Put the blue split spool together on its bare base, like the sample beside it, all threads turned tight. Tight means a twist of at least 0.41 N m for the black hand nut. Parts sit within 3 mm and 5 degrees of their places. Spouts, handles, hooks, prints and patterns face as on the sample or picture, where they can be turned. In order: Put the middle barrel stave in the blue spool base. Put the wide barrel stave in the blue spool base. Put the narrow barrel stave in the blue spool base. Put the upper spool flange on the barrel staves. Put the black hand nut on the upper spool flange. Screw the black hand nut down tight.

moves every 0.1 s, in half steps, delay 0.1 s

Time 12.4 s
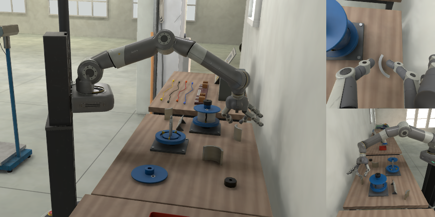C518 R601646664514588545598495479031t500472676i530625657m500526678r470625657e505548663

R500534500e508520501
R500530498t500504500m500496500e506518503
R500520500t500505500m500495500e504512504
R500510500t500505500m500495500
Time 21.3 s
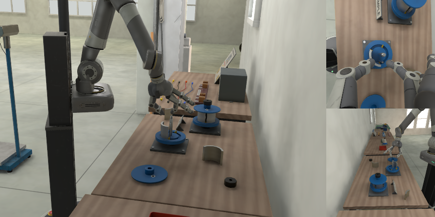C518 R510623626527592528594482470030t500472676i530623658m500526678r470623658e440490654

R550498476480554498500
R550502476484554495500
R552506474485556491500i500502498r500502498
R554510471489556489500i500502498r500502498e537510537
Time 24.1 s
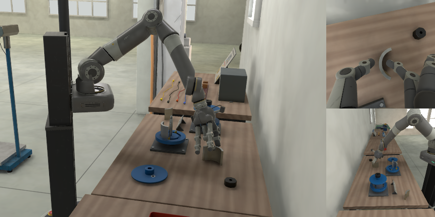C518 R563651597538588473451495413031t500472676i530622659m500526678r470622659e490525674

R500512502m500495500
R500506500t500501500m500498499
Rt500505498i500502498m500491497r500502498
Rt500502500i500503497m500499500r500503497
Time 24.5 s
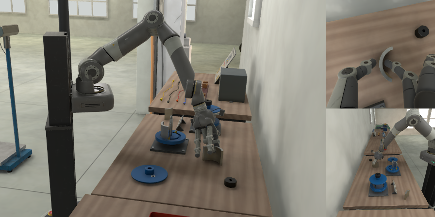C518 R564654597538588473451495413021t500476676i530621660m500520678r470621660e491526672

Rt500505499i500502498m500493498r500502498
Rt500501501i500504496m500500501r500504496
Rt500503501m500498501
Rt500503501m500499502
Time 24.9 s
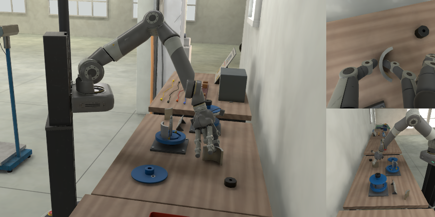C518 R564654597538588473451495413013t500480675i530620661m500515677r470620661e491526672

Rt500504501m500497501
Rt500505500m500495500
Rt500505500m500494500
Rt500503499m500496499
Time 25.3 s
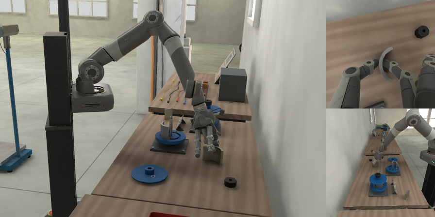C518 R564654597538588473451495413006t500483676i530620661m500513679r470620661e491526672

Rt500509496i500502498m500486493r500502498
Rt500516492i500498501m500476487r500498502
Rt500519491i500495504m500472485r500495504
Ri500494504r500493505
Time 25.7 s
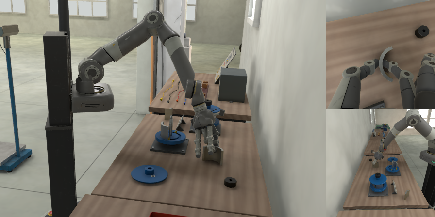C518 R564654597538588473451495413003t500485676i530616665m500511678r470618663e491526672

Ri500496503m500472485r500493505
Ri500498502r500492505
Rr500492505
R498498500i500499500r500493504
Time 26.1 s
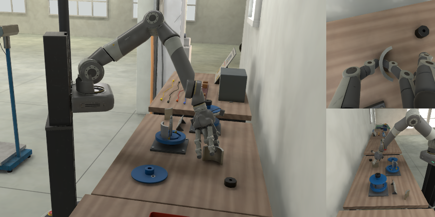C518 R564654597538588473451495413002t500485675i530608670m500511678r470609669e491526672

R498490500i500498501r500493504
R498480502i500496502r500494503
R495460506500506500500i500494503r500495503
R489442511500514500500
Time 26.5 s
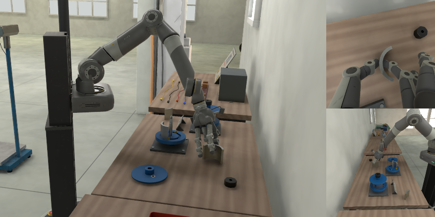C518 R563651597538588473450495413002t500485675i530605671m500511678r470601674e490525673

R484436519498526500500i500494503r500497501
R478440524496536502500i500494503r500499500
R473444532496546504500r500499500
R467446537496554504500i500496502r500497501
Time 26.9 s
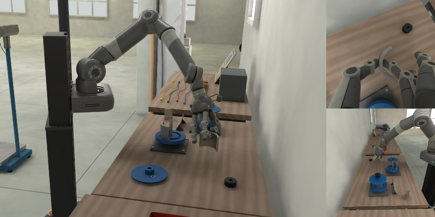C518 R559638601531588465432494426002t500486675i530598675m500511678r470598675e485525689

R467450539496558504500
R465456539496560504500
R465466537497560506500
R463472537497560506500
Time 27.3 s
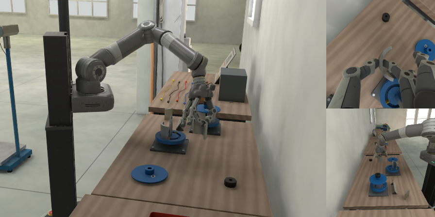C518 R551627610510588454408491463002t500486675i530595676m500511678r470595676e482541713

R463480537499560506500
R461484539501558506500
R459492538501558506500
R457502538501560506500
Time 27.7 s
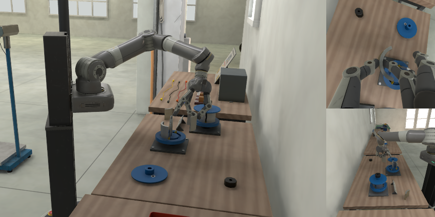C518 R542623619486588454401488506002t500486675i530595676m500511678r470595676e482552720

R455520538501554506500
R453540536503544506500
R460550525503528506500
R475552512
